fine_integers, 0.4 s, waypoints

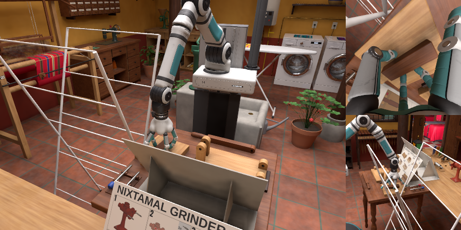R 544 -138 48, 0 0 -100, 20 98 0, 56, tips 0 -36 147, 113 -36 129, 21 29 147, -21 29 147, -110 -36 131. Base. Camera 1343 195 649, -84 -30 -45, -33 94 0
54362,-13836,4843,3151,31224,16,5571,0,-3582,14662,11294,-3627,12922,2115,2897,14662,-2117,2896,14662,-11044,-3584,13144,0,0,0

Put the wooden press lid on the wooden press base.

54357,-13830,4840,3150,31229,18,3678,0,-2436,14567,11299,-3620,12941,1603,2181,14662,-1605,2179,14662,-11243,-3683,12944,-18,-11,-1
